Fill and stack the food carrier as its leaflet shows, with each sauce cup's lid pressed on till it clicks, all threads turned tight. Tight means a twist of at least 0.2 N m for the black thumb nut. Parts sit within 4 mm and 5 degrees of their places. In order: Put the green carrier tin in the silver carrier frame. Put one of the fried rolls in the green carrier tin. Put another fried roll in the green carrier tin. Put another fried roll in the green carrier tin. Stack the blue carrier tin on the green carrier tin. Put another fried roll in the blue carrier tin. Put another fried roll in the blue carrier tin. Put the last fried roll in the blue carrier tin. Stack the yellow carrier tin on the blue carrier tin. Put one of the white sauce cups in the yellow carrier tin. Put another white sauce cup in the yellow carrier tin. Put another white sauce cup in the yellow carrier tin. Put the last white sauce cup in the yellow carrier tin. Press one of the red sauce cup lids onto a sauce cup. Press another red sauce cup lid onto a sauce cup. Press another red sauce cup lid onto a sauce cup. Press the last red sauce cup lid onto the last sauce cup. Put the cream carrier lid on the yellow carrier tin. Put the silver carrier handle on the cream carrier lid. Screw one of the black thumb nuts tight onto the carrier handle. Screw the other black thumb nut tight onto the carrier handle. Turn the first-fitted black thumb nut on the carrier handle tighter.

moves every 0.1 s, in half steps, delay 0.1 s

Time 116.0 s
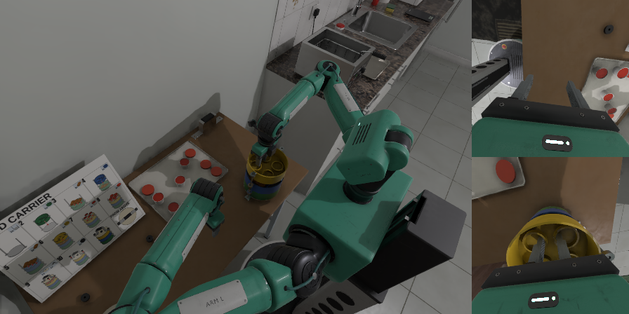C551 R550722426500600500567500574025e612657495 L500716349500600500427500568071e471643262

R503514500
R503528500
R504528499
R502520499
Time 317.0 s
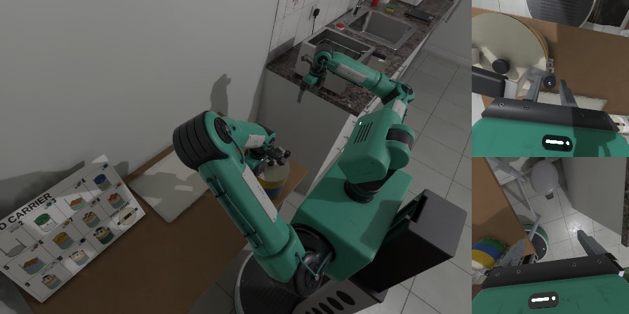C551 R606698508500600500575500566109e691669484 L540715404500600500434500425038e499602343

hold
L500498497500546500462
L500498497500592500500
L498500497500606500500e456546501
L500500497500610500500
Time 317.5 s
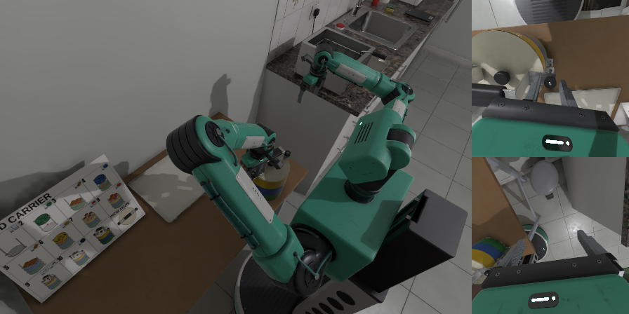C551 R606698508500600500575500566109e691669484 L540715404500600500408500461038e491609343

L503500498500610500500
L500498497500610500500e464544502
L498500497500608500500
L498500497500604500500
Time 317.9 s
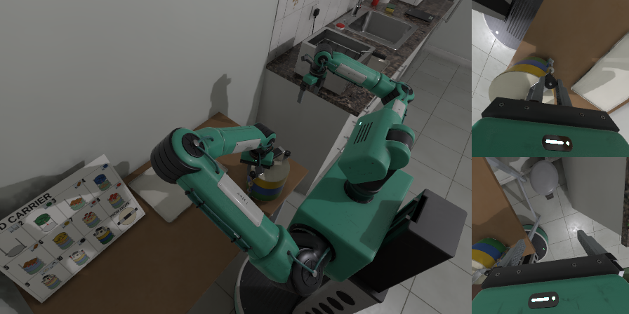C551 R606697508500600500575500566109e691669484 L540715404500600500410500543023e483619343

L500498497500476500500e507492502
hold
hold
hold
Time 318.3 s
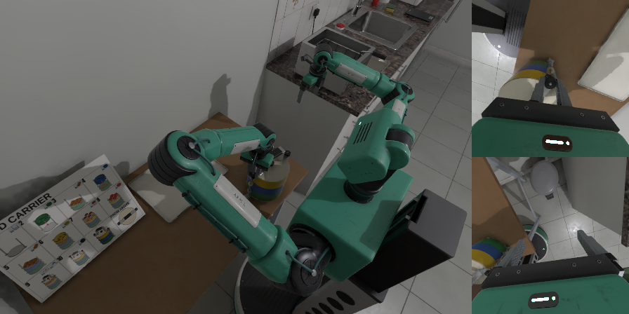C551 R606698508500600500575500566109e691669484 L540715404500600500410500544023e484618343

hold
L500498497500526500500
L500498497500554500500
L499498496500566500500
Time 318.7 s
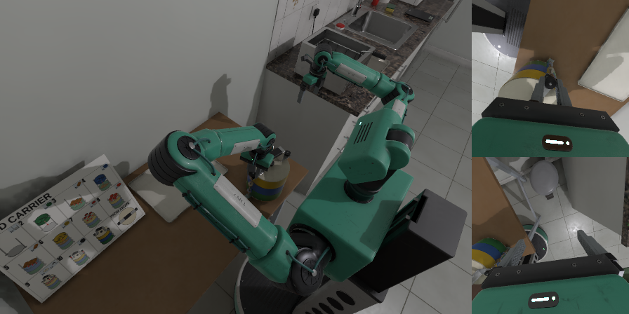C551 R606698508500600500575500566109e691669484 L540715404500600500416500555023e482620343

L499498496500568500500e487522503
L499498496500566500500
L500498497500562500500
L500498497500540500500
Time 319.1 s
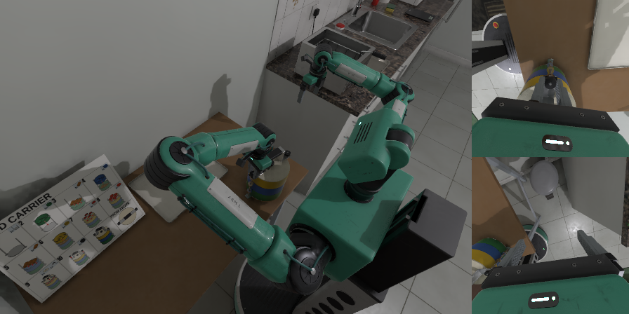C551 R606698508500600500575500566109e691669484 L540715404500600500447500585023e480623343

hold
hold
hold
hold
L499498496500532500500
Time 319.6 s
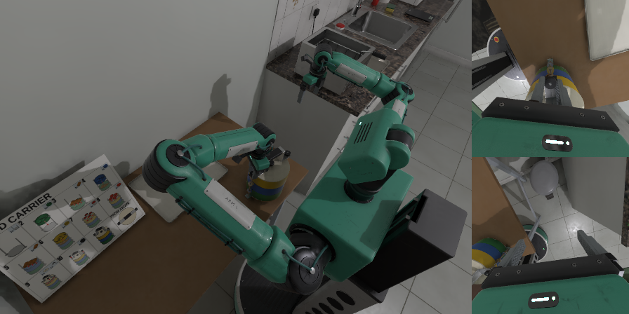C551 R606698508500600500575500566109e691669484 L540715404500600500462500593023e479626343

L499498496500564500500e490522503
L499498496500574500500
L499498496500576500500
L499498496500576500500e490524503
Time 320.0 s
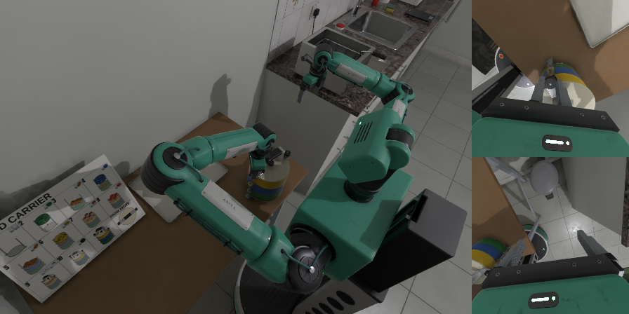C551 R606698508500600500575500566109e691669484 L540715404500600500505500600023e476631344

L499498496500578500500
L499498496500578500500
L499498496500576500500e494520505
L499498496500576500500
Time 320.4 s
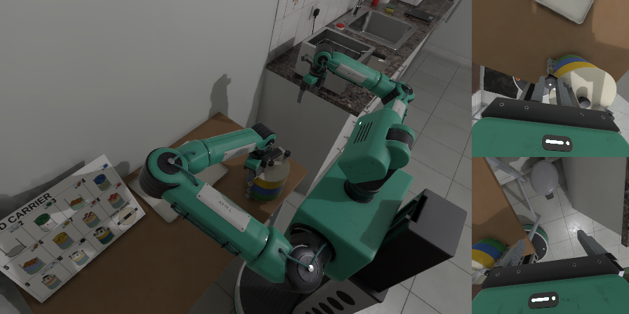C551 R606698508500600500575500566109e691669484 L540715405500600500558500581023e474635344

L499498496501578502500
L499498496500576503500
L499498496498572501500e496516505
L499498496498548501500
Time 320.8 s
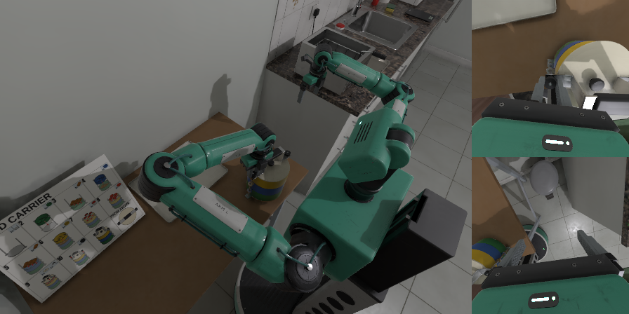C551 R606698508500600500575500566109e691669484 L540715405500600500592500539023e472639344

hold
hold
L499498496500504500515
hold
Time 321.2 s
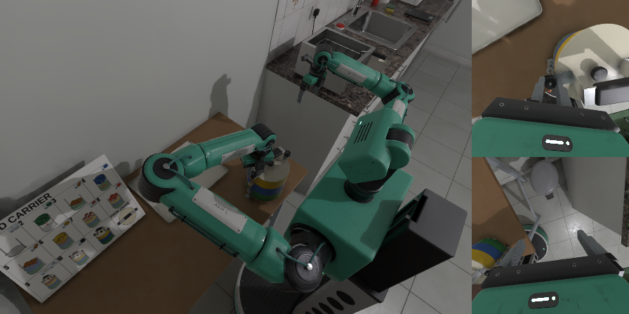C551 R606698508500600500575500566109e691669484 L540715405500600500597500526023e472640344

hold
hold
L500494497
L502468496
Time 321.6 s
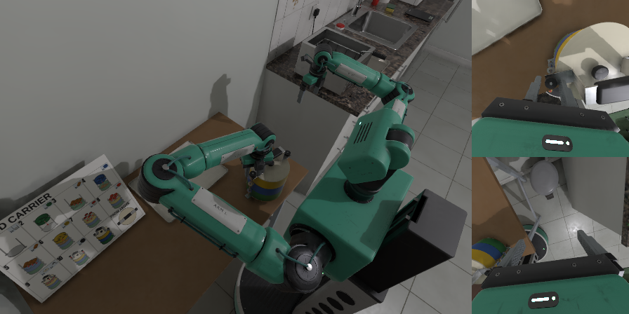C551 R606698508500600500575500566109e691669484 L540715404500600500597500525038e472639344

L502438496
L499410496e511454479
L493396488
L478416461
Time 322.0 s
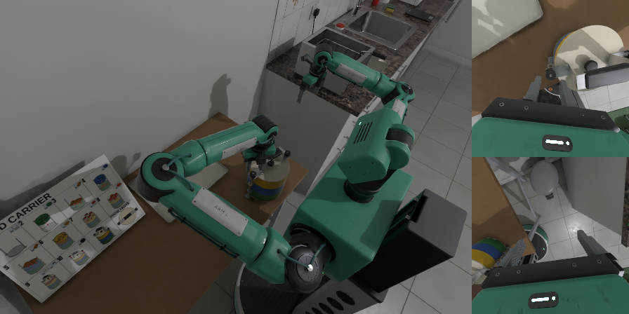C551 R606698508500600500575500566109e691669484 L540700404499600500597500525038e474631338

L459456433
L445506418e464518409
L443544415e462534408
L444560417e464548407
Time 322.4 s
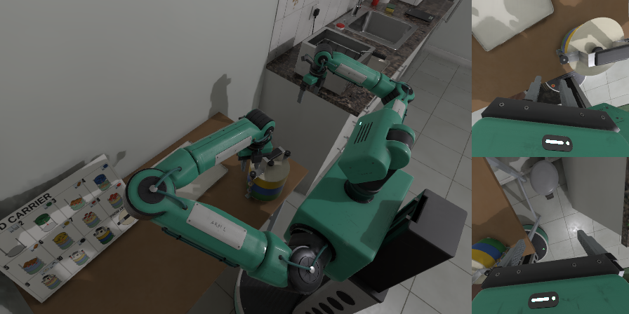C551 R606697507500600500575500566109e691669484 L530694390500600501597500525038e467633319

L445562418e470552405
L445562418e476554400
L449558420e484554399
L459548433e493544415
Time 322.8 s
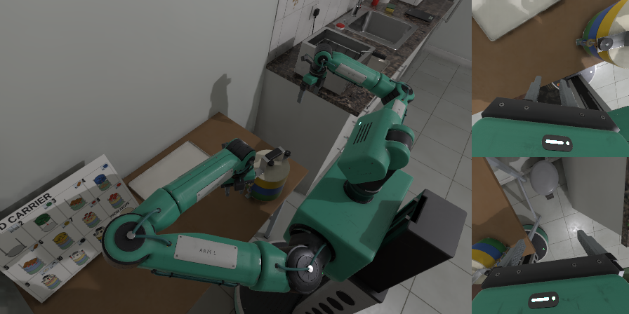C551 R606698508500600500575500566109e692669484 L518708372500600501597500525038e461645296

L470534455
L485518477
hold
L500498497
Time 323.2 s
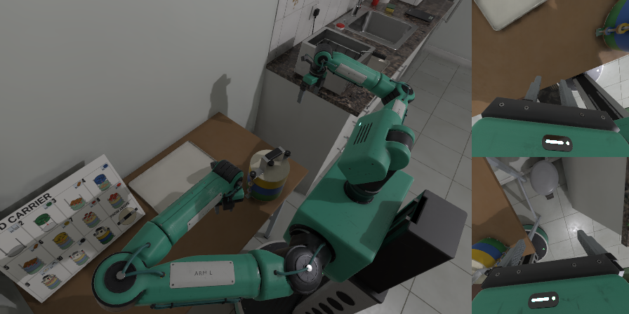C551 R606697507500600500575500566109e692669484 L513715364500600501597500525038e461650287

hold
hold
hold
hold
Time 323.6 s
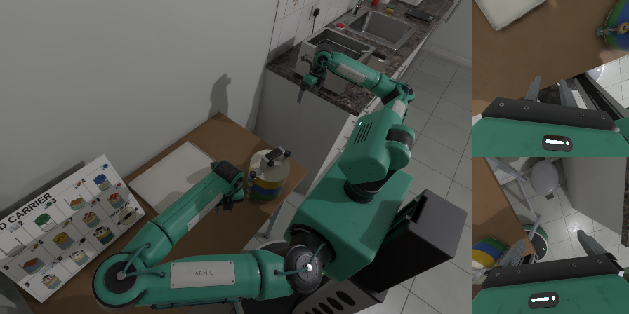C551 R606698508500600500575500566109e691669484 L513715364500600500597500525038e461650287

hold
hold
hold
hold
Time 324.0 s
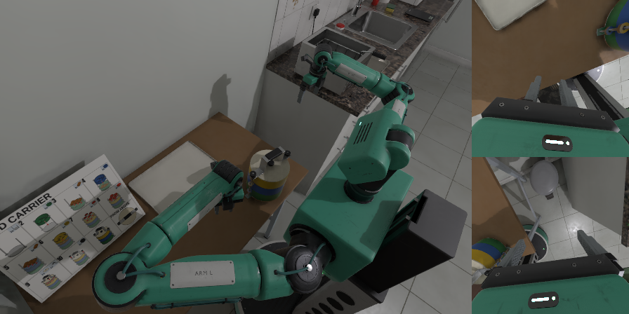C551 R606698508500600500575500566109e691669484 L513715364500600500597500525038e461650287

hold
hold
hold
hold
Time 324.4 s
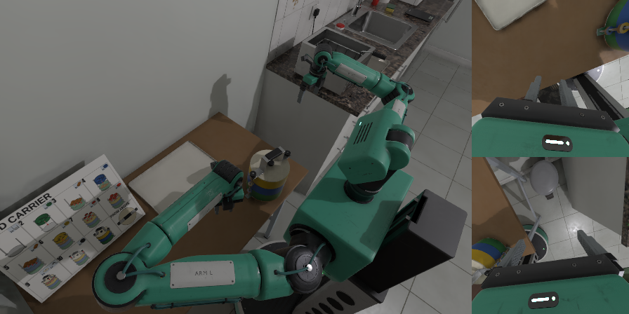C551 R606698508500600500575500566109e691669484 L513715364500600500597500525038e461650287

done
